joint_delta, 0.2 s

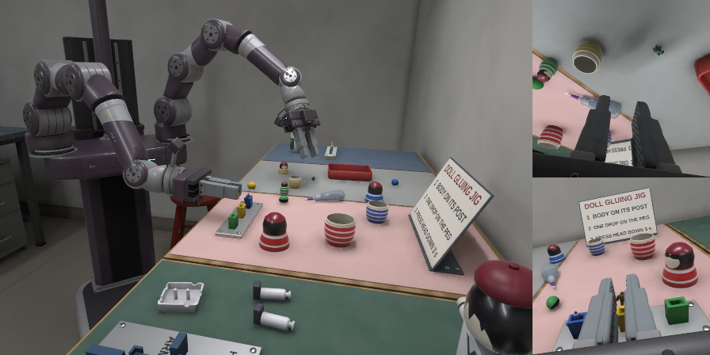R joints -21 44 35 65 -30 -53 -163, 649 135 67, 71 70 -8, 70 -71 0, 13. L joints 34 24 18 84 33 34 -61, 535 429 93, 51 -3 -86, 4 100 -1, 25. Torso joints 553. Base. Camera 1297 -185 324, -81 50 -30, 52 85 1

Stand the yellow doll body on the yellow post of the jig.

R501501500499499500501497 L563505547485623520279500 B500500500
